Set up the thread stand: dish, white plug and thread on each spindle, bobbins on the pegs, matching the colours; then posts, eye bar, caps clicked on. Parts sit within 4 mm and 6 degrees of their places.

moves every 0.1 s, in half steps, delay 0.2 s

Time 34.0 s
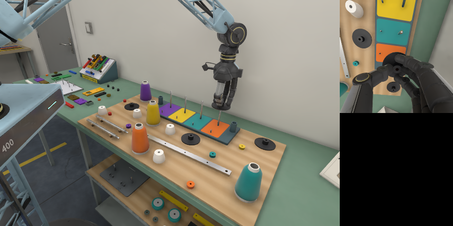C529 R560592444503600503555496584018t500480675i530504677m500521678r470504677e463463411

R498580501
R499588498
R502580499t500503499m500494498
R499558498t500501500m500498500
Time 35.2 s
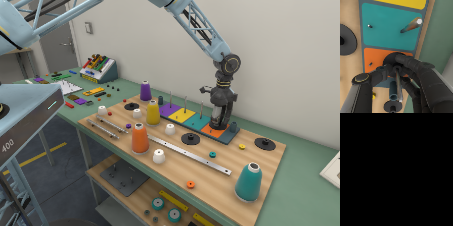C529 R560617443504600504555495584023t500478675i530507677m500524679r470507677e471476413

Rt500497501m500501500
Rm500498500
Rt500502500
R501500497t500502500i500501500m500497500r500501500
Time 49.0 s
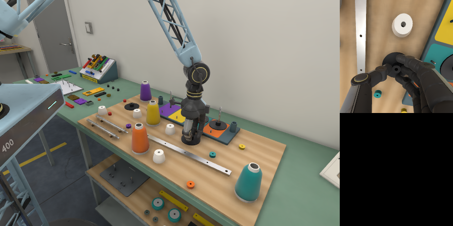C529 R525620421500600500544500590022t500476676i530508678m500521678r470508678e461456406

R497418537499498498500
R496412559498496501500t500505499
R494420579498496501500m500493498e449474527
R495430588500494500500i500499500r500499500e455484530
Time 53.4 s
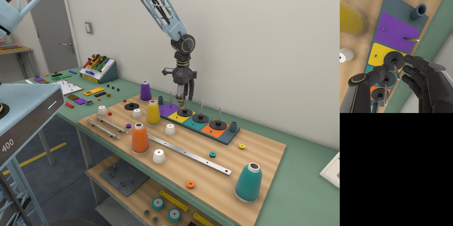C529 R518601474506599511531488594035t500470676i530528678m500528678r470527678e444452420

R397474531494482501500
R393496533494482501500
R390506535495482503500
R389512533493482504500
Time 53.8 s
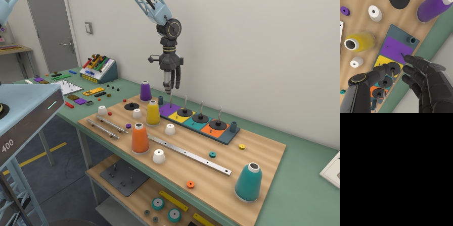C529 R500589479504600509521491597034t500470676i530528678m500527678r470527678e430443420

R391516532494482501500
R393520533494484501500e450500526
R395526532495484503500e452504529
R398538530495484503500
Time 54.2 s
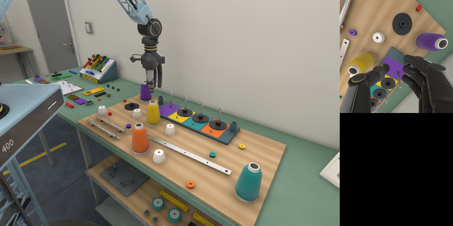C529 R478592486502600505509495599034t500470676i530528678m500527678r470527678e420440423

R405552528496484500500
R424570521496488500500
R445578517498492501500
R470572509498496501500
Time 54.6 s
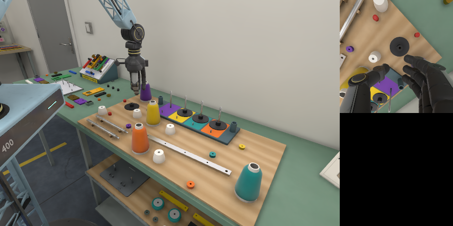C529 R457599492501600501497499600034t500470676i530528678m500527678r470527678e412443430

R489552502500498500500
R497526499
hold
R500500500
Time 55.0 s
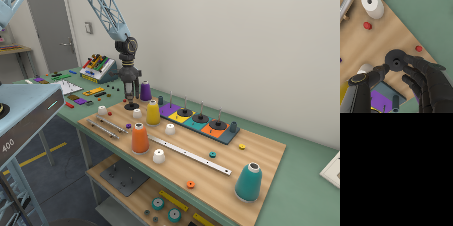C529 R449613495501600500493501600034t500470676i530528678m500527678r470527678e411450438

hold
R500502500t500503500i500499501m500498500r500499501
R502512499t500506500i500496501m500495500r500496501
R502524499i500495500m500495500r500495500
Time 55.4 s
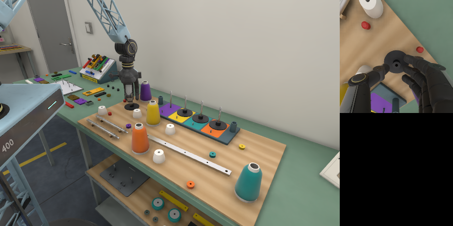C529 R449615495500600500493500600034t500470676i530528678m500527678r470527678e412451439

R500530500501498502500t500506500i500494500m500495500r500494500
R500524500t500506500i500494500m500495500r500494500
R502512499t500506500i500494500m500495500r500494500
R500504500t500501500i500494500m500499500r500494500
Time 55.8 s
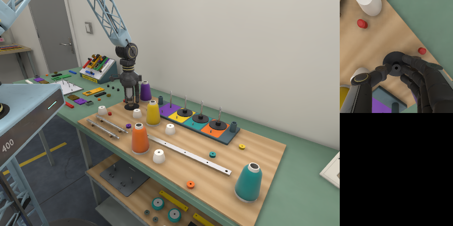C529 R449620495500600500492500600022t500476676i530522678m500522678r470522678e414454441

Ri500494499r500494499
Ri500494499r500494499
Ri500494500r500494500
hold
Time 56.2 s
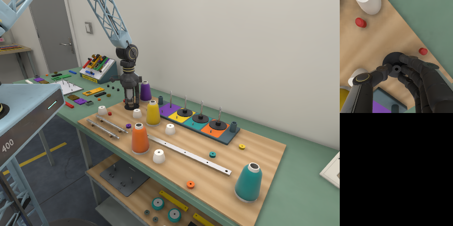C529 R449621495500600500492500600020t500478677i530515678m500521679r470515678e415455441

Ri500495500r500495500
Rt500503499i500500499m500498499r500500499
Rt500506498i500499499m500496499r500499499
Rt500509497i500499499m500495498r500499499
Ri500498499m500494498r500498499
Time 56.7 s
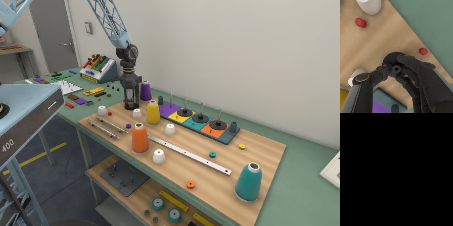C529 R449621495500600500492500600019t500479676i530510677m500521678r470509677e415455441

Ri500498499r500498499
Rm500492498
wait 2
R511472498500502500500
R526444496500504500500
R551424492502508499500e497462464
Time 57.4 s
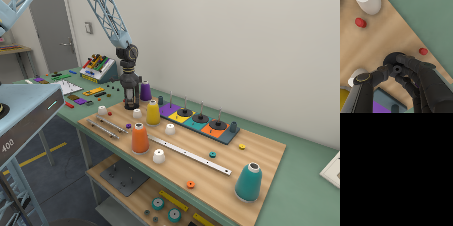C529 R449620495500600500492500600018t500481676i530508677m500522679r470507677e415455441

R573424488500512500500e507468465
R587428489500514500500
R597434485500514500500
R599440486500516500500
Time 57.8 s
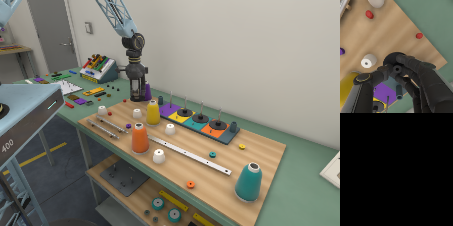C529 R460606493500600501499499600018t500481676i530508677m500522679r470507677e415448435

R600446487500516500500
R602450486500516500500
R605454484500516500500
R603464484500516500500e538514493
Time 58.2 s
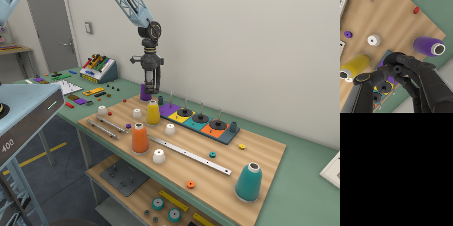C529 R481594491500600501510499600018t500481676i530508677m500522679r470507676e422445428

R593478487500514500500e538520500
R565502491500510500500e532522506
R536518494e524520509
R512520497e511514507
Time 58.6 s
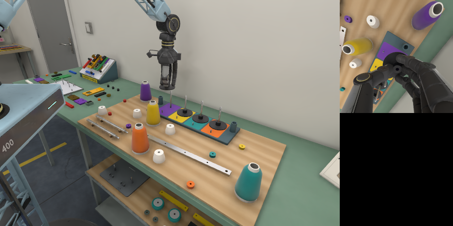C529 R501587487500600501520499598018t500481676i530508677m500522679r470507676e430448426

R503508501e502504503
Re498500501
hold
R500502500
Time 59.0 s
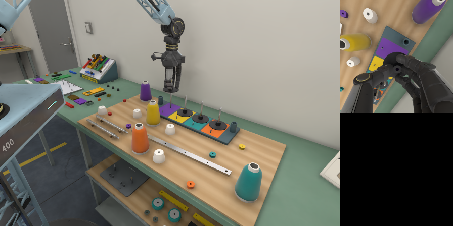C529 R504590487500600501521499598018t500481676i530508677m500522679r470507676e433451427

R500510500503502498500
R500522500
R499532498504500500500
R500544500
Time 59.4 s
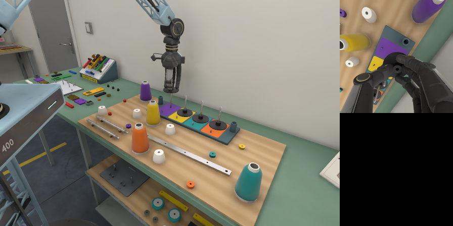C529 R504592487501600502522498597018t500481676i530508677m500522679r470507676e433451428

R501564497500500500500
R500580500
R498582501
R500572500t500504499m500493498
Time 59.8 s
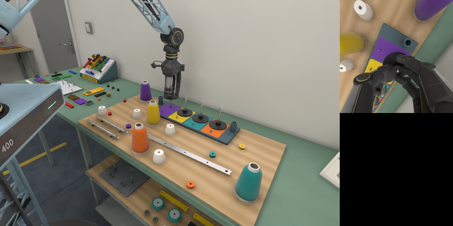C529 R504602487500600503522497598018t500481676i530508677m500522679r470507676e437455429

R499550498t500501499m500498499e512530519
R499532498t500499500m500501500
R500514500i500501500r500501500
Rt500499500i500502500m500501500r500502500
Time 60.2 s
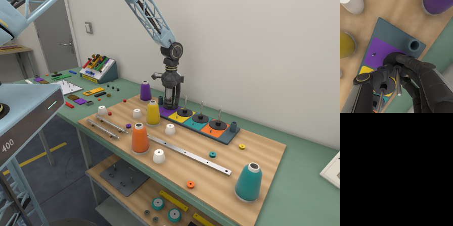C529 R504616487500600503522497598019t500480676i530508677m500522679r470507676e441463434

Rt500499500m500501500
R499500498t500497500i500504500m500503500r500504500
Rt500493500i500510501m500506500r500510501
Rt500492500i500515501m500506499r500515501
